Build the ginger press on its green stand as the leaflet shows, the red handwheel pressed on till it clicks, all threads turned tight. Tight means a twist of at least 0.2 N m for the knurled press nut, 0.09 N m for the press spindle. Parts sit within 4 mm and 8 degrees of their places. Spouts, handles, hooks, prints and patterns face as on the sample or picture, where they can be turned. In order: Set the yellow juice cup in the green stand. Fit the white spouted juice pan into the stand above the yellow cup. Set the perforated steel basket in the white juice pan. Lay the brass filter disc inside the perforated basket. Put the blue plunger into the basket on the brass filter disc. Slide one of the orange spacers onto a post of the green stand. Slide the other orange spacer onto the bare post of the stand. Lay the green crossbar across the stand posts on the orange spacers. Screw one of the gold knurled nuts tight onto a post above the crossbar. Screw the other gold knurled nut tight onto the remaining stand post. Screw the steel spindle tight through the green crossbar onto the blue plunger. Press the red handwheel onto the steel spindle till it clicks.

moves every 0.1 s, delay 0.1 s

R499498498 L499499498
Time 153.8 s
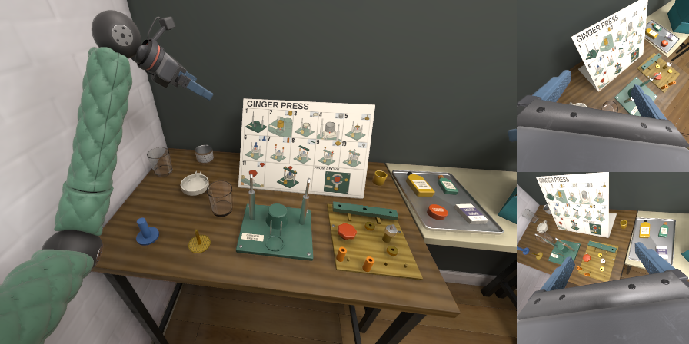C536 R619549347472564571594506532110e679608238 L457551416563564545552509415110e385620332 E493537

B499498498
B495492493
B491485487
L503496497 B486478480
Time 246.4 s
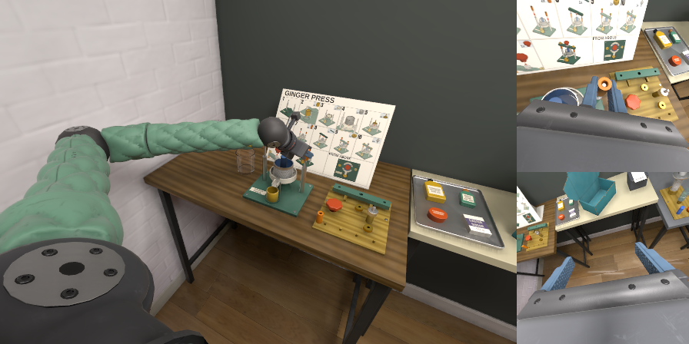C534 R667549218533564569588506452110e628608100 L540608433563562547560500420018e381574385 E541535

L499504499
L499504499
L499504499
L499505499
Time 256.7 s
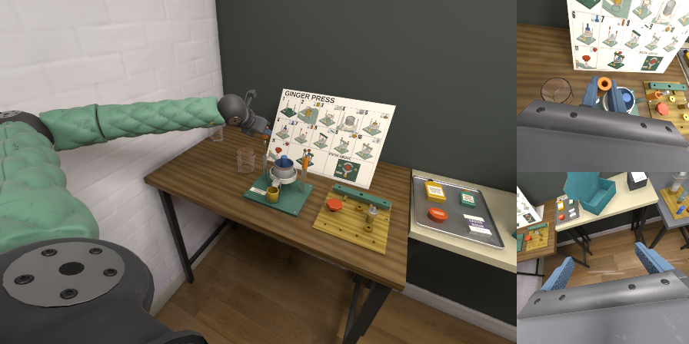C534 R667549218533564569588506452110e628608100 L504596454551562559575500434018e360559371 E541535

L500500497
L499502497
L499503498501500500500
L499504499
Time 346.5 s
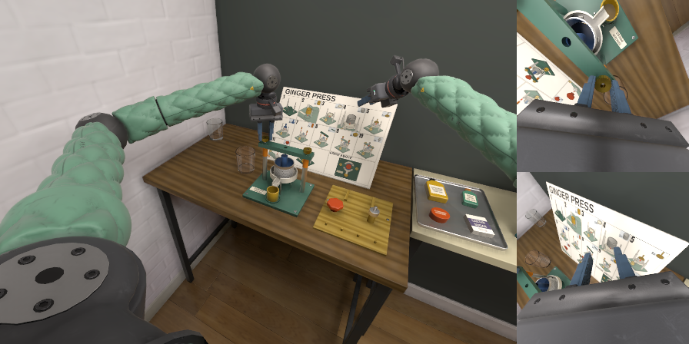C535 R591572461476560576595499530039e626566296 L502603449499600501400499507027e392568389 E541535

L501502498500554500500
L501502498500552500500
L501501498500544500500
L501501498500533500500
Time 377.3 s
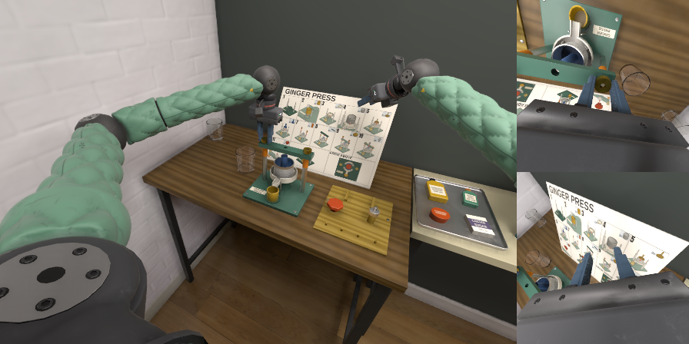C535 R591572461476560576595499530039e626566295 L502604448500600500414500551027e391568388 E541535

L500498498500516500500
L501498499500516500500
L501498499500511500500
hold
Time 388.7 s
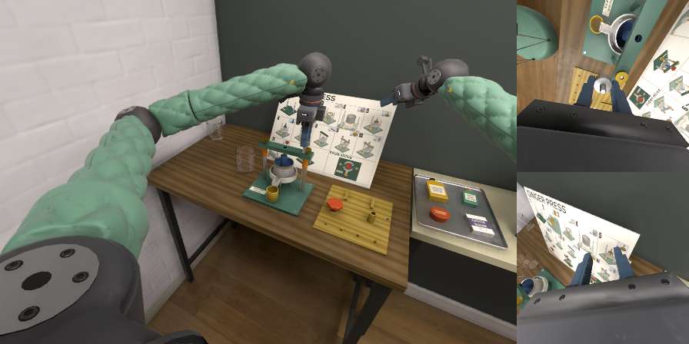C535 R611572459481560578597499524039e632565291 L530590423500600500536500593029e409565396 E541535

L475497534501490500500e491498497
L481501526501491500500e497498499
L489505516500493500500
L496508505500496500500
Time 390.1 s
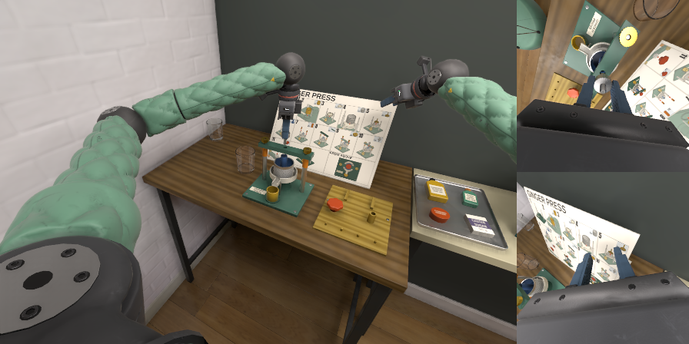C535 R611572459481560578597499524039e632565291 L520594438500600500519500598029e404565394 E541535

L501503499
L500503499
L500503498
L500503498
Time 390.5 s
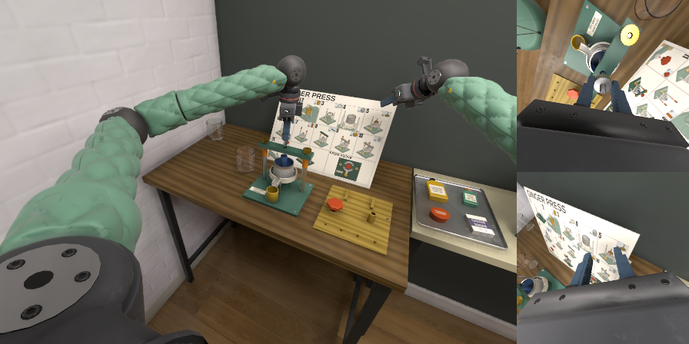C535 R611572459481560577597499524039e632565291 L520596438499600500519500598029e404566394 E541535

L500502498
L500502498
L500503498
L500503498
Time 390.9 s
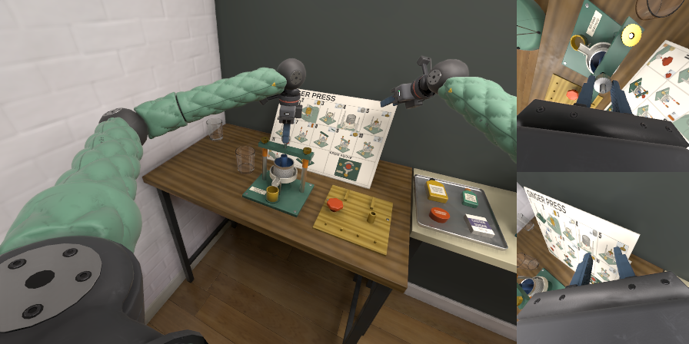C535 R611572459481560578597499524039e632565291 L520598438500600500519500598029e404567394 E541535

L500503499
L500502499
L500502498
L500502498
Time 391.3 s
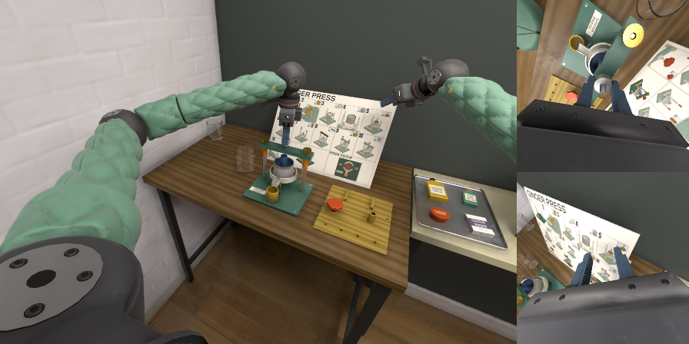C535 R611572459481560578597499524039e632565291 L520600438499600500519500598029e403567394 E541535

L500503498
hold
L500500498
hold
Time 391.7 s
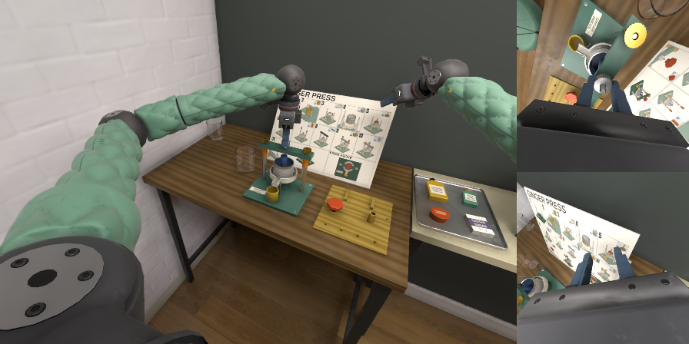C535 R611572459481560578597499524039e632565291 L520602438500600500519500598029e403568394 E541535

hold
L500499498500512500500
L500499498500526500500
L500499498500539500500
L500499498500549500500
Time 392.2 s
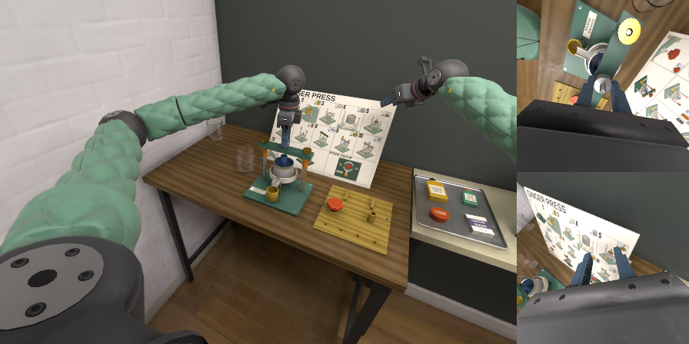C535 R611572459481560578597499524039e632565291 L520602438500600500543500590029e403568394 E541535

L500499498500553500500e505500502
L500499499500553500500
L500499499500554500500
L500499499500553500500
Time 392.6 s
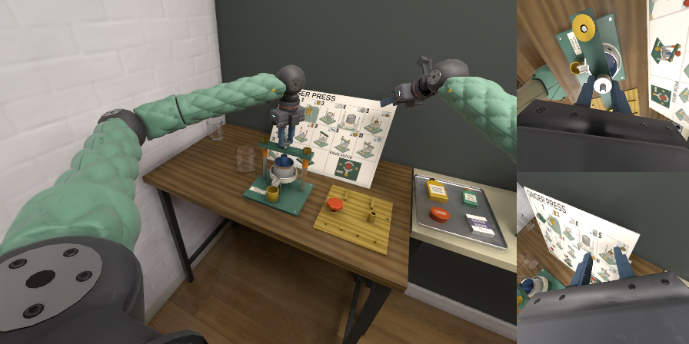C535 R611572459481560578597499524039e632565291 L520602438500600500594500533029e403567394 E541535

L500499499500553500500
L500499499500553500500
L500499499500553500500e505499502
L500499499500553500500
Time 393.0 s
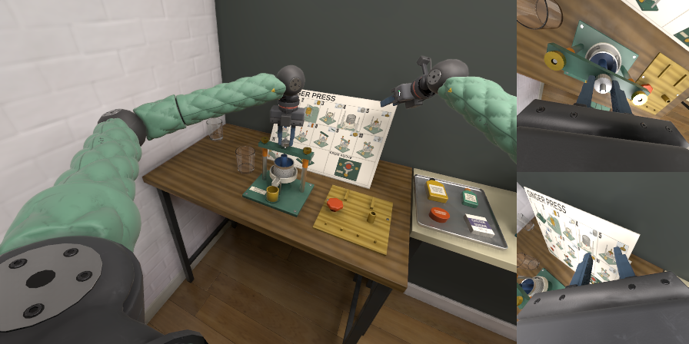C535 R611572459481560578597499524039e632565291 L520602438500600500590500456029e403566394 E541535

L501499499500553500500
L501499498500553500500
L501499498500552500500
L500499498500552500500
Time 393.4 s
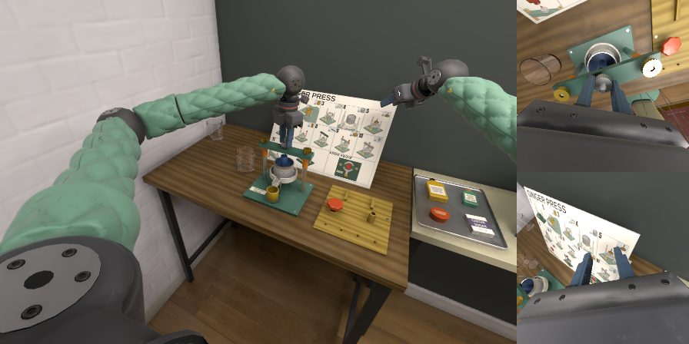C535 R611572459481560577597499524039e632565291 L520602438500600500531500405029e403566394 E541535

L500499498500554500500
L500499498500554500500e508501503
L501499498500554500500
L501499498500554500500
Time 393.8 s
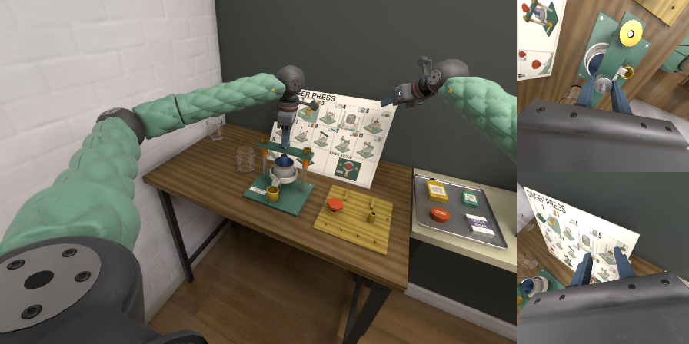C535 R611572459481560578597499524039e632565291 L520602438500600500454500411029e402565394 E541535

L501499498500554500500
L501499498500554500500e508500503
L500499498500554500500
L500499498500553500500
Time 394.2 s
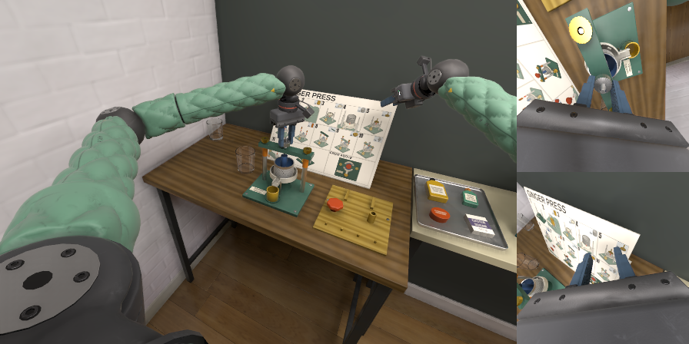C535 R611572459481560578597499524039e632565291 L520602438500600500404500472029e402565394 E541535

L500499498500553500500
L500499498500553500500
L500499498500553500500e508501503
L500499498500551500500
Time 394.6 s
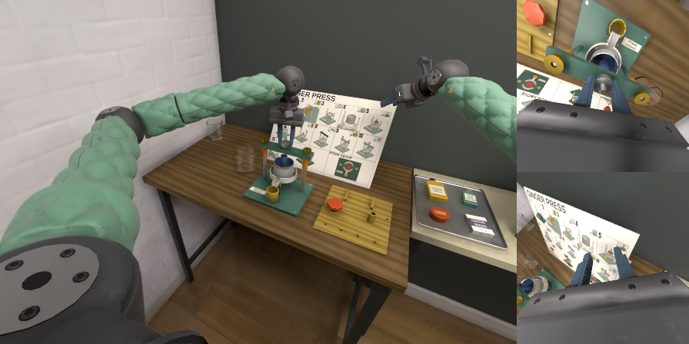C535 R611572459481560578597499524039e632565291 L520603438500600500413500549029e402565394 E541535

L500499498500543500500
L500499498500532500500
L500499498500518500500
hold
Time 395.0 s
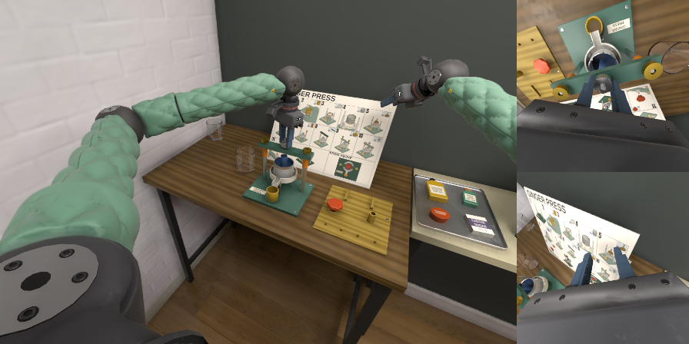C535 R611572459481560578597499524039e632565291 L520603438500600500453500589029e402565394 E541535

L500499498500501500500
hold
hold
L500499498500498500510
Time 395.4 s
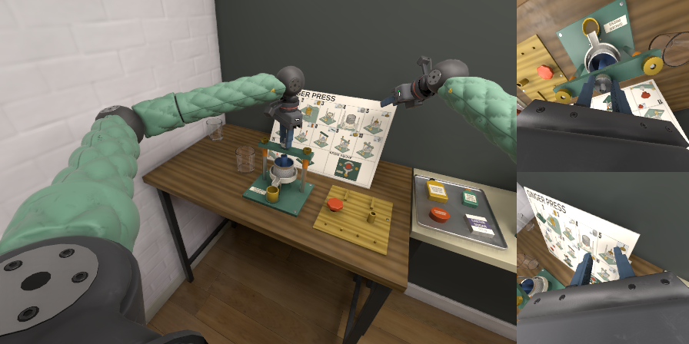C535 R611572459481560578597499524039e632565291 L520603438500600500456500590029e402565394 E541535

L500499498500494500509
L500499498500484500500
L500498499500473500500
L500498498500460500500e508501503
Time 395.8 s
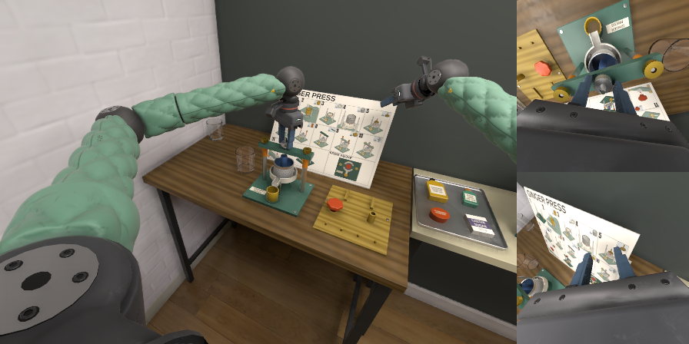C535 R611572459481560577597499524039e632565291 L520603438500600500441500581039e402565394 E541535

L500498498500450500500
L500498498500446500500
L500498498500445500500
L500498499500444500500
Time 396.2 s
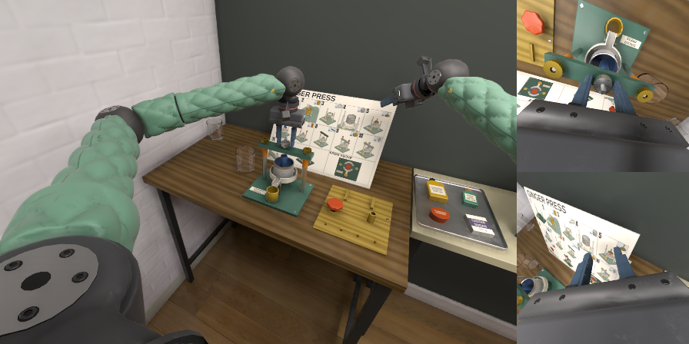C535 R611572459481560578597499524039e632565291 L520603438500600499402500520038e402565394 E541535

L500498499500445500500e508502503
L501498498500445500500
L501497498500445500500
L500498498500445500500
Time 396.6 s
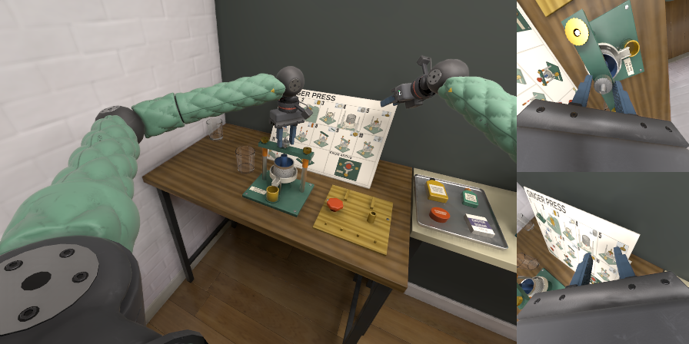C535 R611572459481560578597499524039e632565291 L520603438500600500419500442038e402565394 E541535

L500498499500444500500
L500498499500444500500
L500498498500445500500e508500503
L500498498501445501500
